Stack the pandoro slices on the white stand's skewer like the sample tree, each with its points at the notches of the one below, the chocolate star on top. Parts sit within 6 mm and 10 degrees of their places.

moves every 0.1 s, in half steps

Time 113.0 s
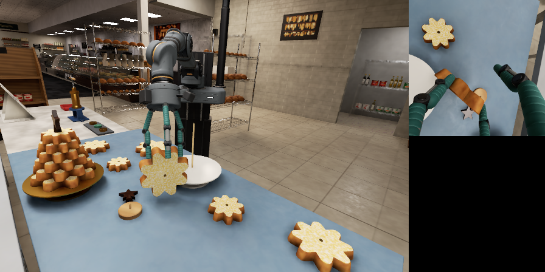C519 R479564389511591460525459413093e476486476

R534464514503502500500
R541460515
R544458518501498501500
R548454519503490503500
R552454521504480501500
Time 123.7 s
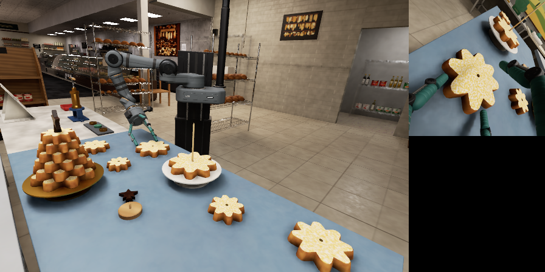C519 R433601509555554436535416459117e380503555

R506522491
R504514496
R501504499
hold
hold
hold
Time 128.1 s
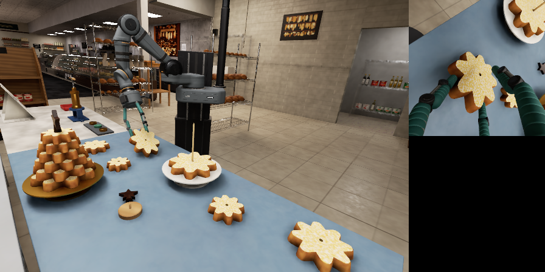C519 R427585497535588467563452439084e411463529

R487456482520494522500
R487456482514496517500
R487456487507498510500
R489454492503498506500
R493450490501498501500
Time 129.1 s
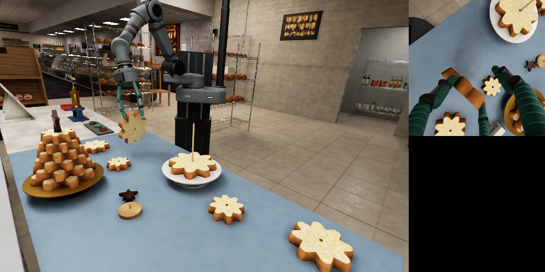C519 R427561482523595480571469437084e437449527

R536474404499502501500
R536472404
R536472404497502500500
R533472404
R535474405499502501500
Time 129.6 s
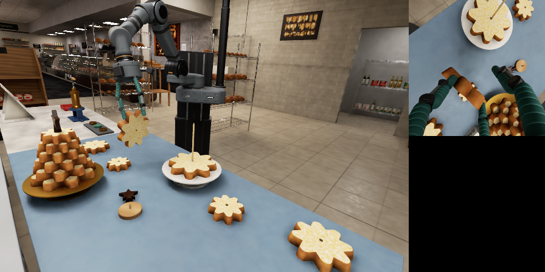C519 R438553454523595480571469436084e445453514

R540474405
R547478406497502500500
R552480411
R559484415
R566486419496502501500
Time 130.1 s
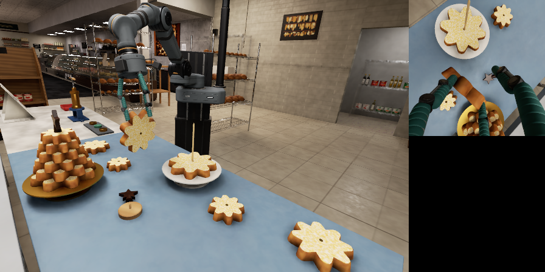C519 R452547429523595480570469435084e452462498

R572490425
R577494430499502501500
R582498434
R587502440497502500500
R590502448
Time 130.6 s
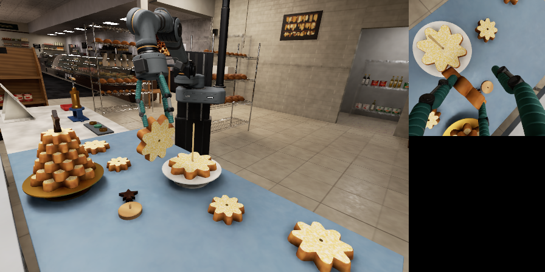C519 R474546411523595480569470434084e466473484

R593500454
R596496465497502500500
R600492481
R592480509e550470515
R574466548499502501500e530426549
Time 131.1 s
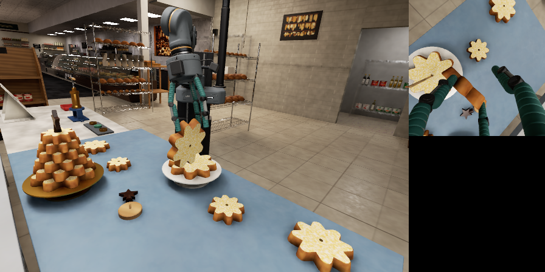C519 R500545405522595478568469434084e482477480

R550462569
R539464572
R533474558
R527482541
R516488527
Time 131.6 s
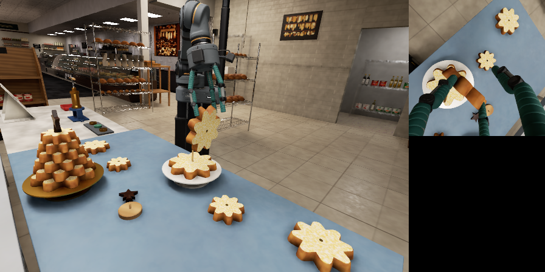C519 R511537420522595477567468433084e485459495

hold
hold
hold
hold
hold
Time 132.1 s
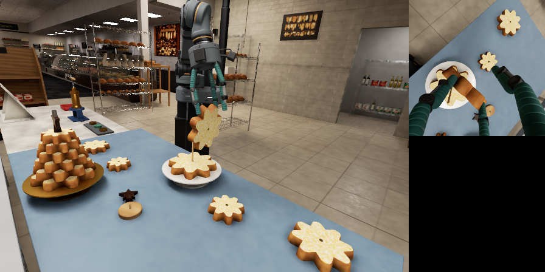C519 R512536422522595478568469433084e485458496

hold
R490498513499502499500
R480496523497502497500
R471494530496500496500
R471494533
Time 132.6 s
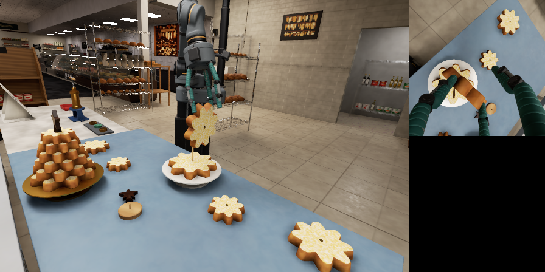C519 R507536427524594475566466433084e482454501

R472496531499500496500
R473496530497500494500
R472496528494500494500
R475496526493498493500
R479498524493498490500
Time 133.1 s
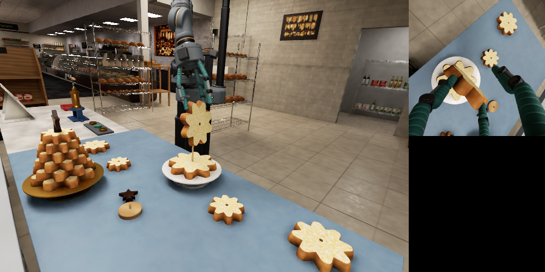C519 R501535433528591470565459436085e474449511

R482500521491500489500
R482500519489500489500
R483502520489500486500
R485504518487500485500
R483506517489500486500
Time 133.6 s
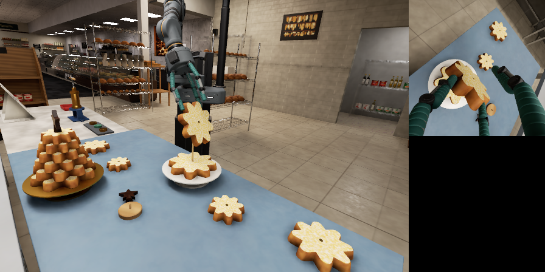C519 R496536439540582459558443442084e465446520

R485508518490498487500
R486510517490498487500
R486512517490500487500
R487514516490500487500
R490516516490498487500
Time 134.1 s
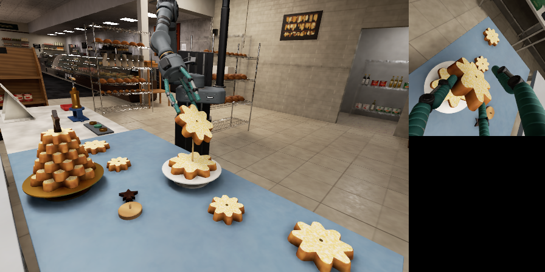C519 R491539443548573451551431449085e457447524

R490518516490498487500
R493518516491498489500
R493520513491500489500
R494524511491500489500
R494526511491498489500
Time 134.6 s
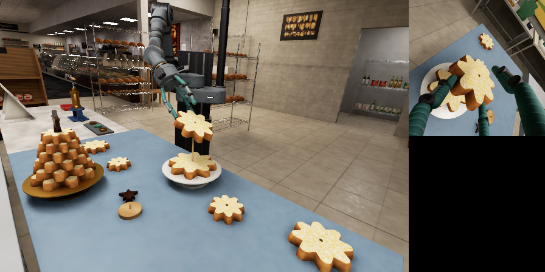C519 R489544445554563444545423455085e450452524

R496526510491498489500
R497528509491498489500
R499530507491498489500
R500532506491498489500
R499534504491500489500
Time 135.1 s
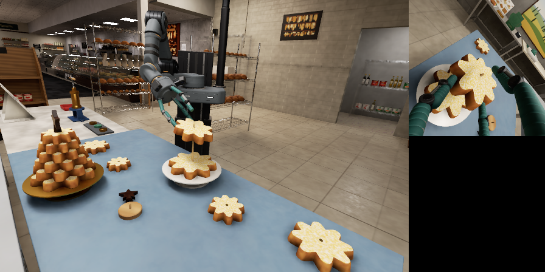C519 R487553447560550438536414464085e445461518

R500538506493500490500
R500546506
R501556504499498499500
R503560503
R503560503
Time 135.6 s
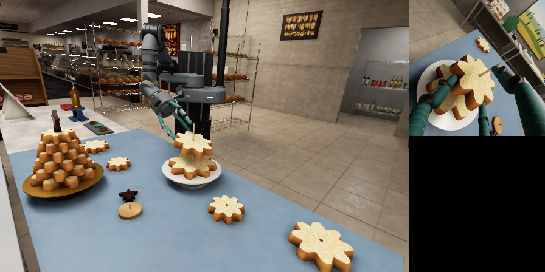C519 R487567447562546436533411468084e442475510

R503560503503498500500
R503558503
R503550503
R503540503
R503530503e500526497
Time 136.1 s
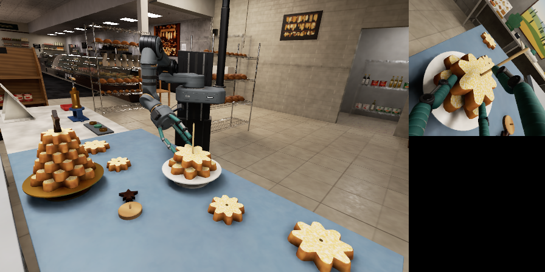C519 R487581447562546437533411467084e441488504

R503524503
R503514503
hold
hold
R501500501501500499539
hold
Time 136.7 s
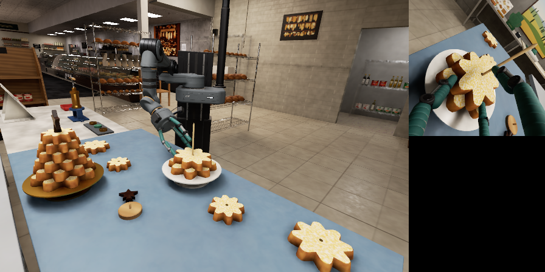C519 R487583447562547437533412467084e441491504

hold
hold
hold
hold
hold
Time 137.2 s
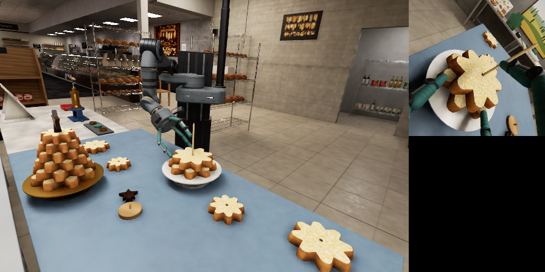C519 R487583448562547437533412467123e441491504

hold
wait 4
R499498501
R492488509
R483476517
R475462526
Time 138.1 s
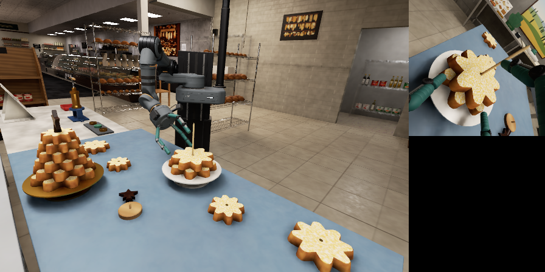C519 R484580450562547437533412467123e440488506

R472452528
R482438524501500501500
R496424513503502503500
R516416496506504506500
R534412480507506507500
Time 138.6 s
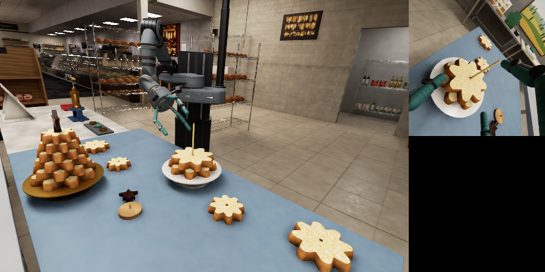C519 R483560453559551437535414463123e440469516

R544410473507508507500
R545410471507508507500
R544410473507508507500
R544412473507508507500
R544412473507508507500
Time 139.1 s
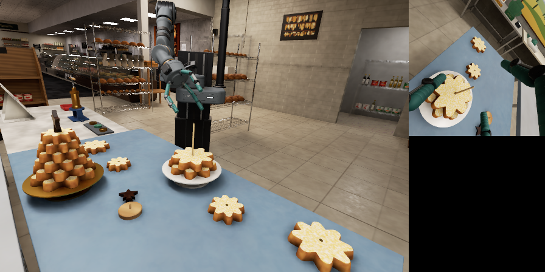C519 R494538447551558437537419455123e454449530

R542412471509508506500
R541418470507508504500
R541424470504508504500
R548428469503510503500
R558430461501514501500
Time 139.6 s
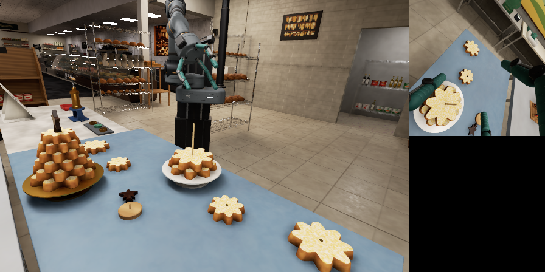C519 R506516440544564437537423448123e464442538

R570442454500516500500
R582458449496516499500
R586478444490518496500
R587496443487518493500
R587512446484518493500
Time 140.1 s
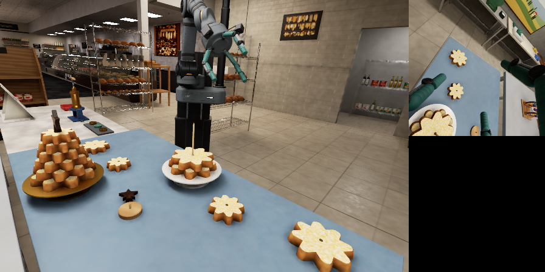C519 R530506424536558426525418448123e483442531

R584524446483520492500
R584532446482518493500
R582534446480518494500
R584534446479518493500
R584534448480518494500
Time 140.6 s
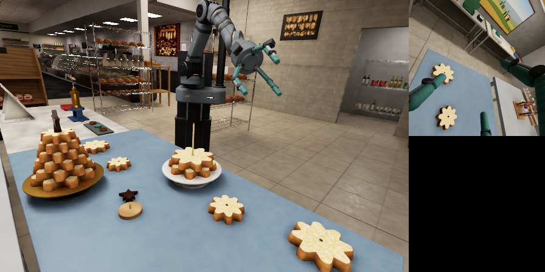C519 R553514409525541413511409460123e503449514

R584536448480518494500
R580536447479518496500
R575538444480516497500
R567538446483516497500
R562536446484514499500
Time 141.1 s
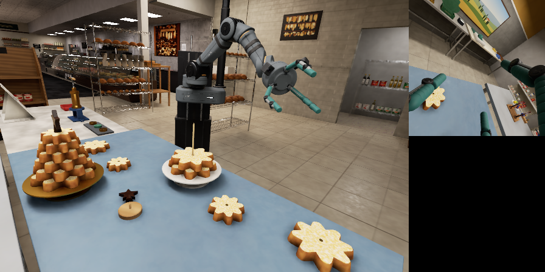C519 R574521393512525404502403475123e530467501

R555536444486512500500
R541536445489510500500
R529538445493508501500
R517532449497504500500
R508528458
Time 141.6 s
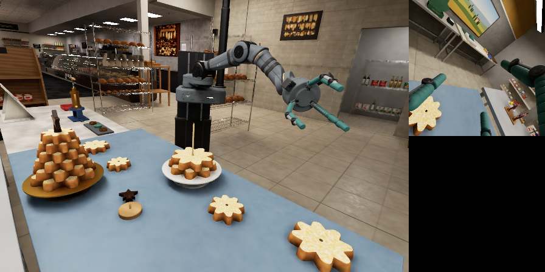C519 R584528379505517402501401483123e545489493

R498520473500500500500
R496514487
R497510497
hold
hold
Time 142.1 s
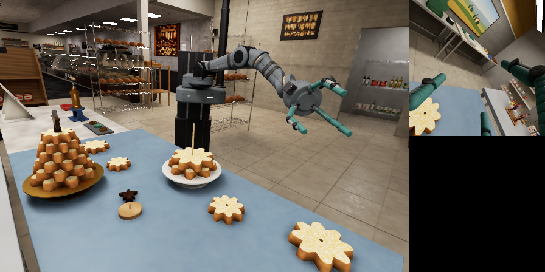C519 R584530376506517402501401483123e545494491

hold
hold
R499504499
hold
hold
R499500499
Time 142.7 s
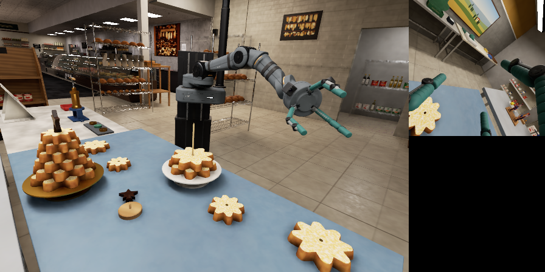C519 R584531376506517402501401483123e545494491

hold
hold
R500506500
R500514500e500514500
R500524500e500524500
R500532500e500532500
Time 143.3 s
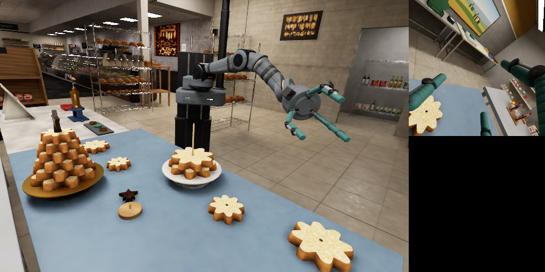C519 R583535376506517402501402483123e545497490

R500538500e500540500
R500548500e500546500
R500554500e501550499
R500552500e501548499
R500546500e500544500
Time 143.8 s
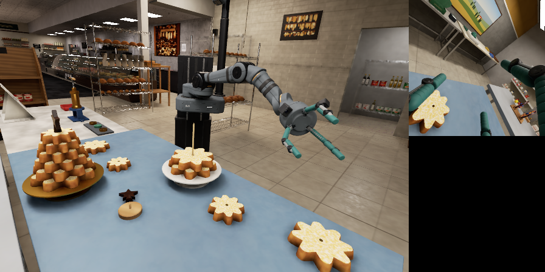C519 R583548376506517402501401483123e545509490

R500540500e500542500
R500540500e500542500
R501542501e500542500
R500542500e500540500
R500542500e500542500
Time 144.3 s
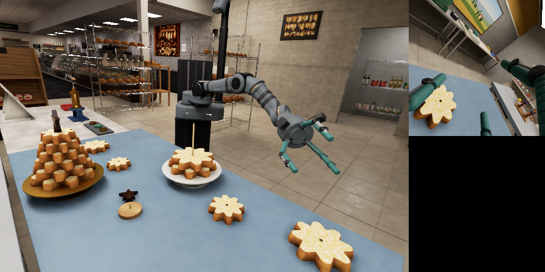C519 R583559376506517402501401483123e545521490

R500544500e499544499
R500538500e500538500
R499538499e500538500
R501538501e500538500
R500538500e500538500
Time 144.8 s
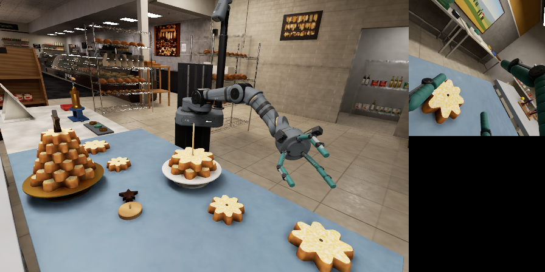C519 R584570376506517402501401483123e545532490

R499536499e500536500
R500536500e500536500
R500536500e500536500
R500536500e500536500
R500536500e500536500
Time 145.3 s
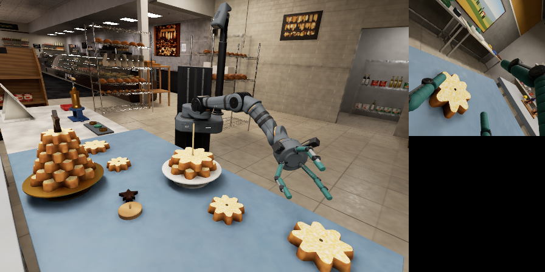C519 R584580376506517402501401483123e545542490

R500536500e500536500
R500534500e500534500
R500534500e500534500
R500534500e500534500
R500534500e500534500
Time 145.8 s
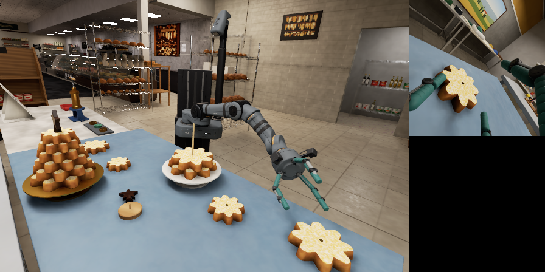C519 R584590376506517402501401483123e545551490

R500532500e499532501
R500526500e499530501
R500516500e499522501
R500508500
hold
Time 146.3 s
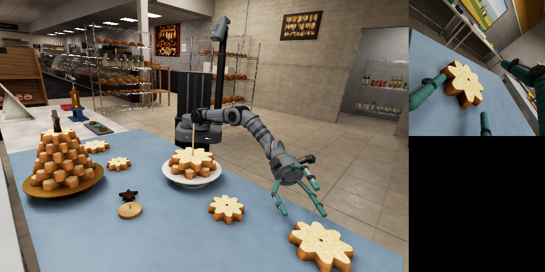C519 R584594376506517402501401483123e545558490

hold
hold
R500512497500498500485
R500524492
R501528484
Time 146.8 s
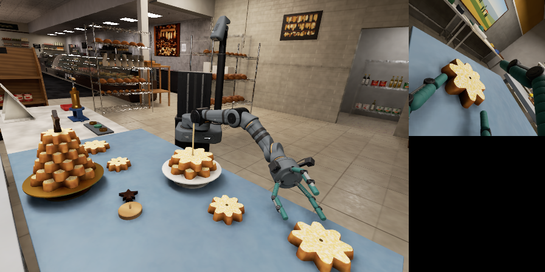C519 R583597375506517402501402483120e545560490

R504526482
R503524480
R500520480
R500512489
hold
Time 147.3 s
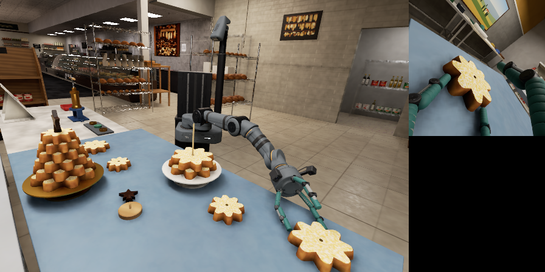C519 R584602371506517402501401483108e546570488

R501500501500498500500
hold
hold
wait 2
R500498500
hold
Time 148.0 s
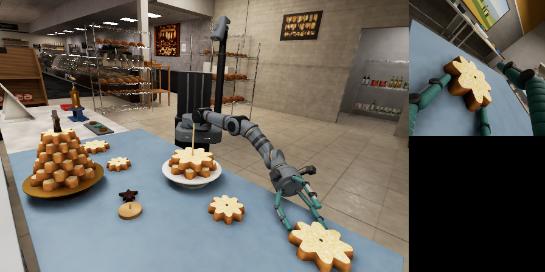C519 R584602371507517402501402483108e545569488

hold
R501500499
hold
hold
R500500500500500500473
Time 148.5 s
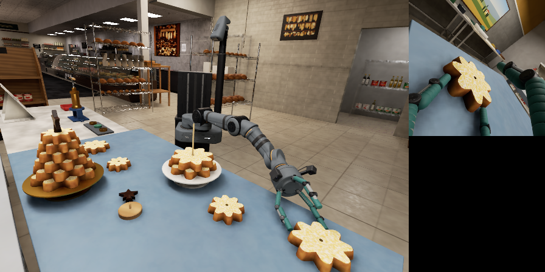C519 R584602371507517402501402483108e546569488

hold
hold
hold
hold
hold
